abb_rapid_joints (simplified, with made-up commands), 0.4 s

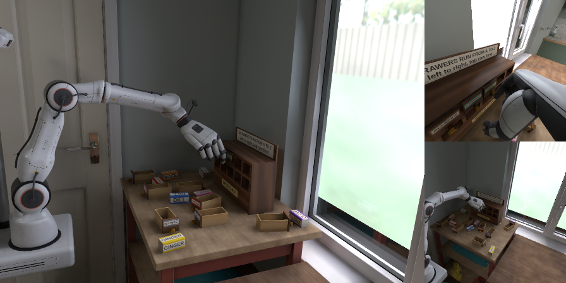R joints -8 13 89 -55 58 89, 762 4 171, 42 18 -89, 38 -92 0, 42, tips 21 22 176, 21 109 178, 9 62 105, -14 57 94, -30 55 84. Torso joints 373. Base. Camera 188 -1279 600, 39 89 -25, 92 -39 3
MoveAbsJ [-8.0,13.5,89.5,-55.5,57.6,88.7], v10, fine, tool0;
g_MoveTo 42.1;
Set_thumb [21.0,22.2,176.4];
Set_index [21.2,109.3,177.9];
Set_middle [8.9,61.7,105.1];
Set_ring [-14.0,57.2,93.8];
Set_little [-30.1,55.4,84.5];
Set_torso [373.1];
Set_base [0.0,0.0,0.0];

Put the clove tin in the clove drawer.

MoveAbsJ [-3.0,3.6,101.5,-48.9,49.3,80.5], v200, fine, tool0;
g_MoveTo 43.2;
Set_thumb [21.1,22.3,176.4];
Set_index [21.1,111.2,178.0];
Set_middle [8.8,61.8,105.3];
Set_ring [-14.1,57.4,93.4];
Set_little [-29.8,55.3,84.3];
